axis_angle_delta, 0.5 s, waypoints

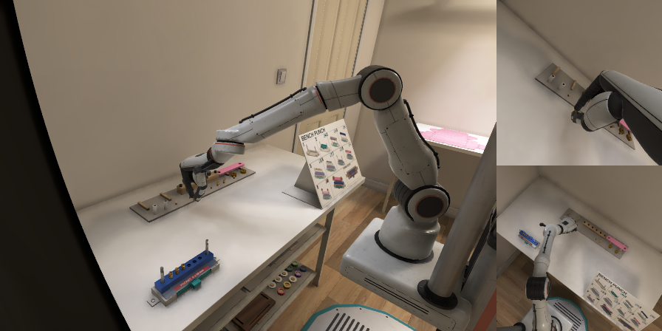R 686 323 877, 11 -9 -99, 99 1 11, 0, tips 21 53 176, 23 79 178, 9 64 89, -14 61 80, -31 60 72. Base. Camera -16 913 1406, 57 -71 -41, -76 -64 7

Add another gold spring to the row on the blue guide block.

position: -13.9 13.5 0.8; rotation: -1.00 0.03 0.01 5.2; gripper: 0.0; thumb: 0.1 0.9 -0.3; index: 0.2 -0.9 -0.3; middle: 0.0 0.0 0.0; ring: 0.0 0.0 0.0; little: 0.1 0.0 0.0
base: 0.0 0.0 0.0
